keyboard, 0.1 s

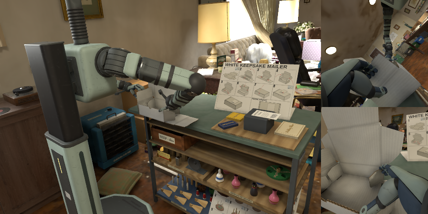R 0 500 1315, -53 61 59, 76 4 65, 81, tips 12 -30 91, 19 110 90, 1 109 92, -11 109 89. L -171 463 1483, 55 68 -49, -50 74 45, 43, tips 12 -11 105, 18 -67 105, 3 -67 106, -11 -68 103. Base. Camera 1283, -3 35 94, 100 9 0

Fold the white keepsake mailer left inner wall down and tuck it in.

R> thumb 1 0 1 index 1 -1 0 middle 0 1 0 L> d9 f1 s9 i1 j1
